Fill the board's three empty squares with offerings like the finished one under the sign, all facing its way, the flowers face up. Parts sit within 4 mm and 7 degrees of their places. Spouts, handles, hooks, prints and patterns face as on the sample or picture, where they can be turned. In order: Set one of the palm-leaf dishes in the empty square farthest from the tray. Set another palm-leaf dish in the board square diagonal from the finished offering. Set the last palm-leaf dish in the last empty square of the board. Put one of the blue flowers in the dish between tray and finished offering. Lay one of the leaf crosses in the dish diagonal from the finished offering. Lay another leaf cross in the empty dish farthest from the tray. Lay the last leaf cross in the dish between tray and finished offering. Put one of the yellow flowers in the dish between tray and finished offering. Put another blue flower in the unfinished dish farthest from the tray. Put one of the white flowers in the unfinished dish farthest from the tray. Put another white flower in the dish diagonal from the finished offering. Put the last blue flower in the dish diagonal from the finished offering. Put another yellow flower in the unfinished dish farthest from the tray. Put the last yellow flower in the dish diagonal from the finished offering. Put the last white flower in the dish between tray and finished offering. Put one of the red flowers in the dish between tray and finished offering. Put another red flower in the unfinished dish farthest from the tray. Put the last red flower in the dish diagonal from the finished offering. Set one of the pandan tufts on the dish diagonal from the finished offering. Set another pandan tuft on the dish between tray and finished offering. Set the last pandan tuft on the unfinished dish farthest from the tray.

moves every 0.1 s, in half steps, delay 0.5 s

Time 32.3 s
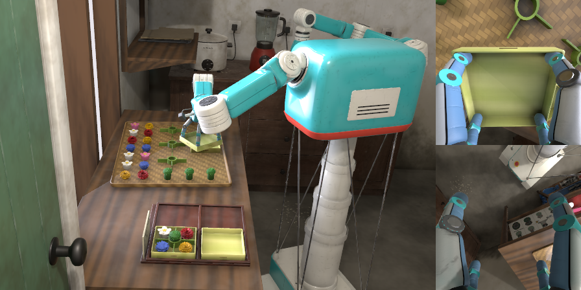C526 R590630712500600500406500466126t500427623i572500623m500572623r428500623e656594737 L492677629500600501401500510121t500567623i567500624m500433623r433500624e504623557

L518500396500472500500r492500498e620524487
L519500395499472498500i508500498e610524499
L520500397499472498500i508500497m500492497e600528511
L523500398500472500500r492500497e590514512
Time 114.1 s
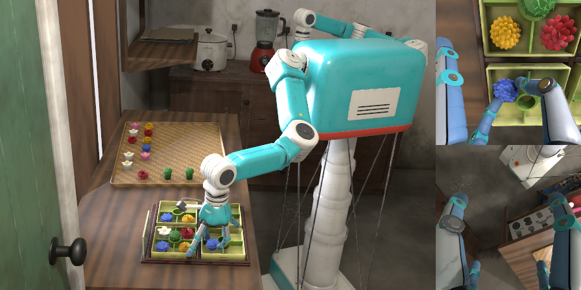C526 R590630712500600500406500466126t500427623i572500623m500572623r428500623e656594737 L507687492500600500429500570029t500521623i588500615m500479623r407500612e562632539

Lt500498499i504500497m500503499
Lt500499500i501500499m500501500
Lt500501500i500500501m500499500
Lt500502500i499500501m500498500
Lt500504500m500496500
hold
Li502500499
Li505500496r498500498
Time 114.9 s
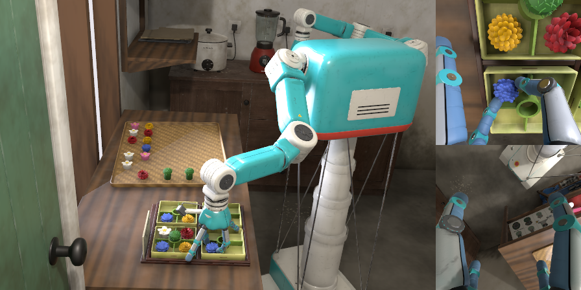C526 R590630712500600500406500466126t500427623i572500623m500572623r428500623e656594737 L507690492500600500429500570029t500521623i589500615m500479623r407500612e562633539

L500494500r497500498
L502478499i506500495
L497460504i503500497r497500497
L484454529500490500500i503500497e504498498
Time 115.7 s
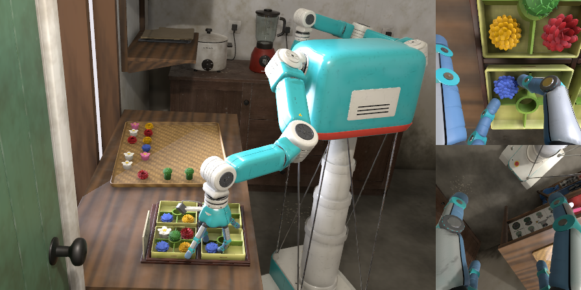C526 R590630712500600500406500466126t500427623i572500623m500572623r428500623e656594737 L507687492500600500429500570038t500525624i592500612m500474624r406500610e562632539

L444496592502464499500e467534519
L443498593502464499500e462536522
L443498593504464498500
L444496592504464498500e457516513
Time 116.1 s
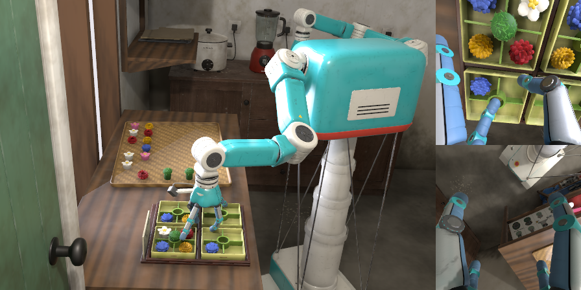C526 R590630712500600500406500466126t500427623i572500623m500572623r428500623e656594737 L498680505500600501418499557038t500525624i593500612m500474624r404500608e562634539

L444496592504464498500e458502506
L444496592504464498500e457490500
L444498592504464500500e454488502
L444498592503464501500e449490506
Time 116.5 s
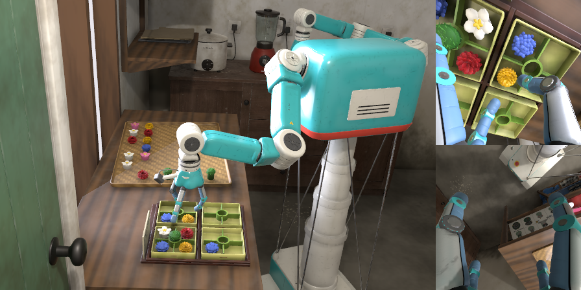C526 R590630712500600500406500466126t500427623i572500623m500572623r428500623e656594737 L486680526500600502406499533038t500525624i596500609m500474624r404500608e555641544

L444496592503464501500e445492511
L444496592504464498500e438490515
L444496592504464498500e435488518
L444498592503464501500e434492525
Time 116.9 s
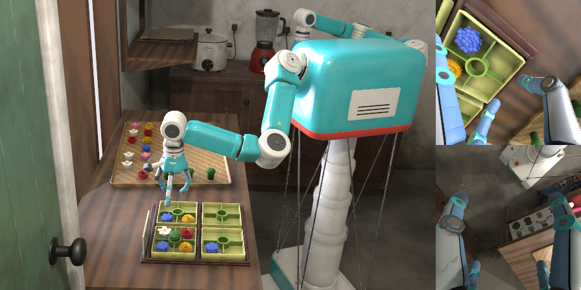C526 R590630712500600500406500466126t500427623i572500623m500572623r428500623e656594737 L474679546500600504400500507038t500525624i596500609m500474624r404500608e545642545

L444496592503464501500e434490530
L445496594503464501500e433496540
L446498591503464501500e435508552
L444496592503464501500e434514564
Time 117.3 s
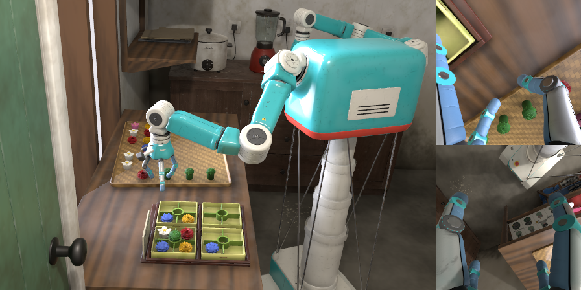C526 R590630712500600500406500466126t500427623i572500623m500572623r428500623e656594737 L461679567499600506402500480038t500525624i596500609m500474624r404500608e533640548

L444496591503464501500e437512569
L444496592503464501500e439508573
L444496592503466501500e443506577
L451496582503470501500
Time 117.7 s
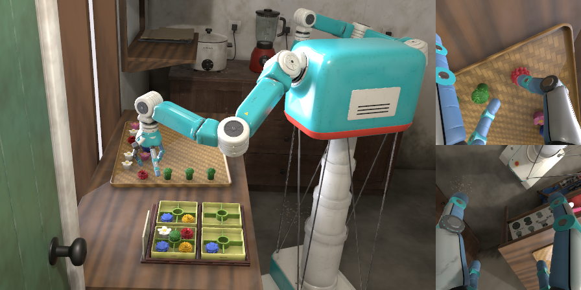C526 R590630712500600500406500466126t500427623i572500623m500572623r428500623e656594737 L449679588496600507411500454038t500525624i596500609m500474624r404500608e518638554

L459496569501476502500
L471496549501486502500
L479496533
L490498516
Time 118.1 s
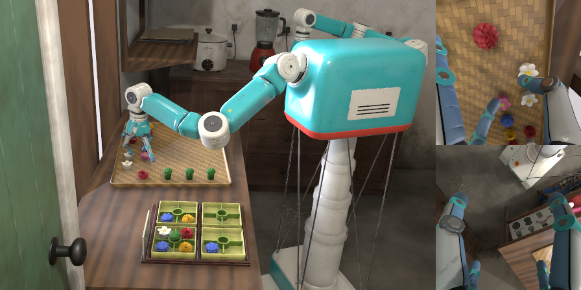C526 R590630712500600500406500466126t500427623i572500623m500572623r428500623e656594737 L436679608494600507427500432038t500525624i596500609m500474624r404500608e504640569

L497498504
hold
hold
hold
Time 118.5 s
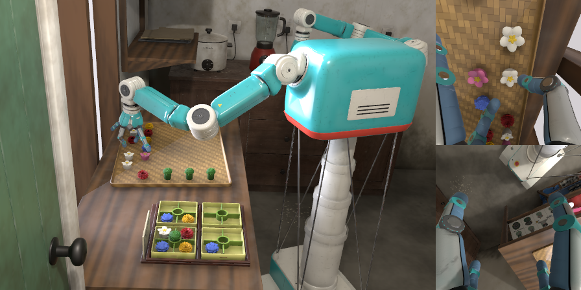C526 R590630712500600500406500466126t500427623i572500623m500572623r428500623e656594737 L428679622492599506438500422038t500525624i596500609m500474624r404500608e495640583

hold
L502498499
hold
hold
hold
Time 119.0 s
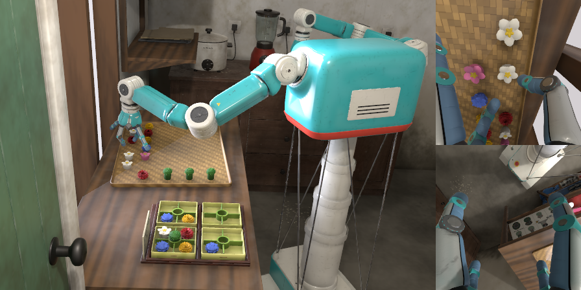C526 R590630712500600500406500466126t500427623i572500623m500572623r428500623e656594737 L427679623492599507437500422038t500525624i596500609m500474624r404500608e493639585

L501520497500506500500t500504500m500496500
L498542496500510500500
L499550498500508500500
L500546500
L500536500
L500524500
L502512499
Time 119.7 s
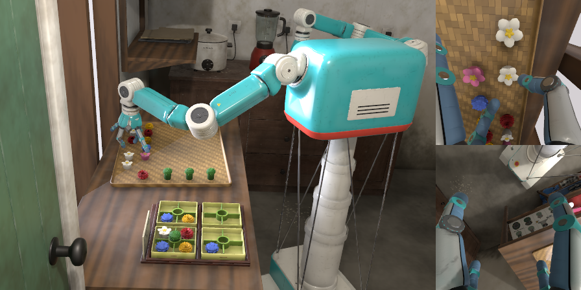C526 R590630712500600500406500466126t500427623i572500623m500572623r428500623e656594737 L427682623492599507435500424041t500527624i596500609m500473624r404500608e494640585

hold
hold
hold
L499498498t500494500m500506500
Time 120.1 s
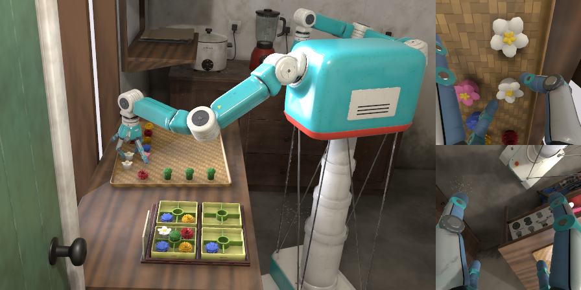C526 R590630712500600500406500466126t500427623i572500623m500572623r428500623e656594737 L427692623492599507433500426046t500529624i596500609m500470624r404500608e495643586

hold
Lt500494499m500506499
Lt500494499m500507499
Lt500494500m500506500
Lt500499500m500501500
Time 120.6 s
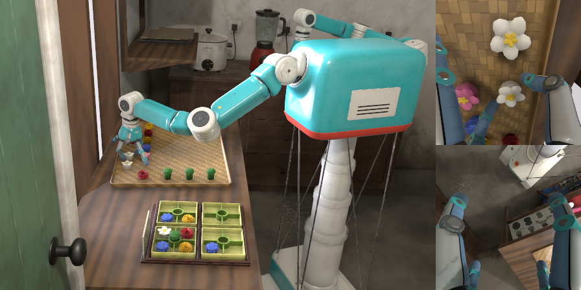C526 R590630712500600500406500466126t500427623i572500623m500572623r428500623e656594737 L427693623492599507433500426046t500529624i596500609m500470624r404500608e496643586

Lt500499499i499500501m500504498r502500502
Li498500501r503500503
L500486500t500495499i498500502m500507498r504500503
L502468499t500495499m500505499r504500503
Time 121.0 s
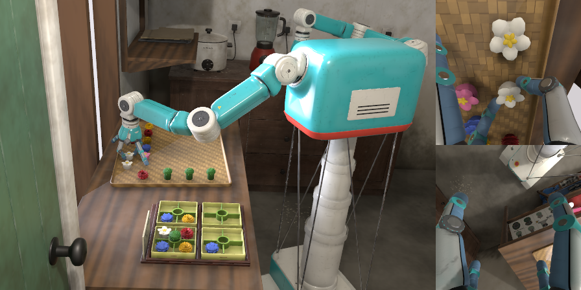C526 R590630712500600500406500466126t500427623i572500623m500572623r428500623e656594737 L427693623492599507433500426032t500522623i596500609m500477623r404500608e496643586

L508450489i496500503e500492487
L517440473i498500501r502500502
L531446452
L545462431500502500500i499500501
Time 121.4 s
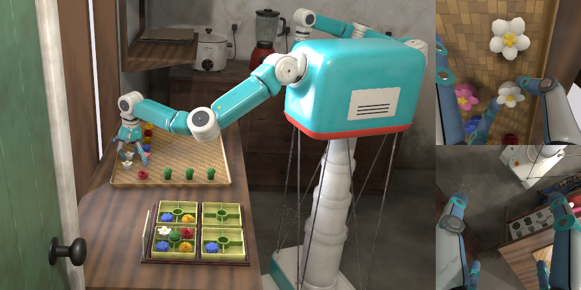C526 R590630712500600500406500466126t500427623i572500623m500572623r428500623e656594737 L427693623492599507433500426031t500523623i594500610m500478623r405500610e496643586

L556482417
L560494412m500505498r499500499
L559498415e563490422
L559498415500502500500
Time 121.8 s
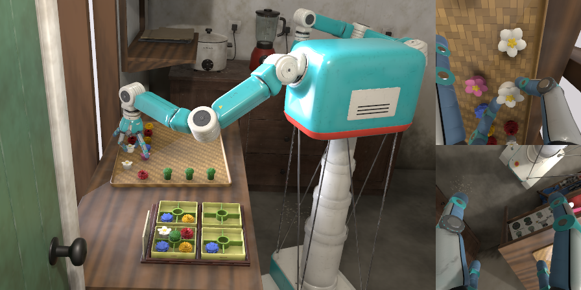C526 R590630713500600500406500466126t500427623i572500623m500572623r428500623e656594737 L430682619492599507433500426030t500521623i591500613m500478624r408500612e496641583

L558500413i501500499r501500500
L558500413
L557500416
L558500413i499500501
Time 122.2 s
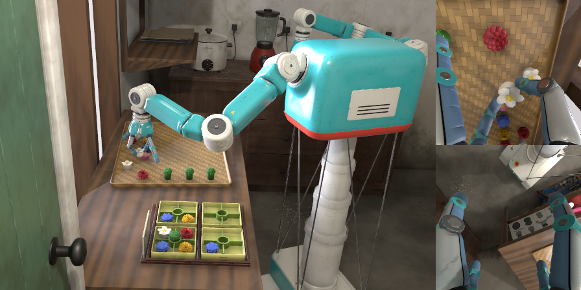C526 R590630712500600500406500466126t500427623i572500623m500572623r428500623e656594737 L442679601492599507433500426029t500521623i591500613m500478623r409500613e507641567

L558498413500502500500e574494465
L558498413e576502476
L557500416i501500499m500504499e573498480
L557500416499502498500e570490479
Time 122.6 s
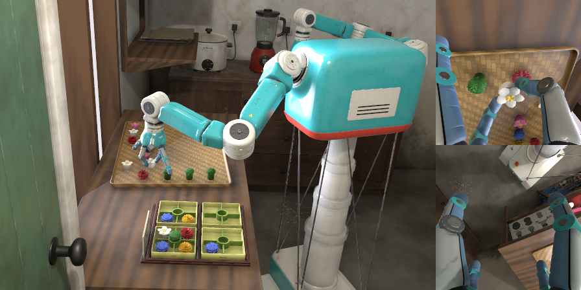C526 R590630712500600500406500466126t500427623i572500623m500572623r428500623e656594737 L454679583492599507432500427029t500521623i591500613m500479623r410500613e522639552

L557500416
L558500413i500500499
L557500416i499500501e563494494
L557500416498502501500e555510505
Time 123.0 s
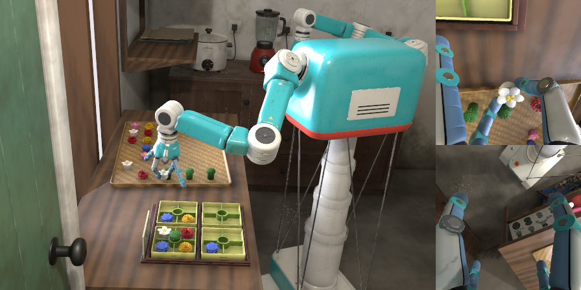C526 R590630712500600500406500466126t500427623i572500623m500572623r428500623e656594737 L467679564492599508432500427029t500521623i590500614m500479623r410500613e539638544

L557500416e549512508
L558500413i499500500e544498502
L558500413i501500499e540490499
L557498414e530500505
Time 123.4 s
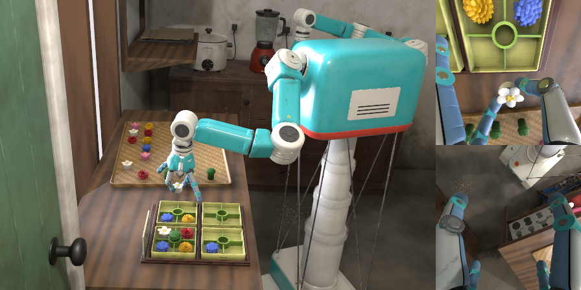C526 R590630712500600500406500466126t500427623i572500623m500572623r428500623e656594737 L480679545493599507431500428029t500520623i591500613m500479623r410500613e554635540

L553502420500502500500i499500500e522500504
L548506432e520492499
L537506447e514490497
L525508462e505500502
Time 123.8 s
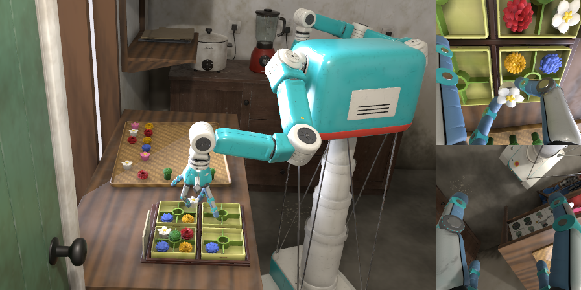C526 R590630712500600500406500466126t500427623i572500623m500572623r428500623e656594737 L493679526493599507430500428029t500520623i590500614m500479623r410500613e565636541

L515508476e500508504
hold
hold
hold
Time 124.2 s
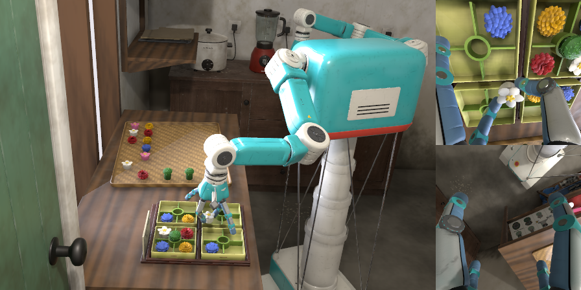C526 R590630712500600500406500466126t500427623i572500623m500572623r428500623e656594737 L504680510493599508429500429029t500520623i589500614m500479623r410500613e571634541

hold
L497506499
L496516500
L496524500
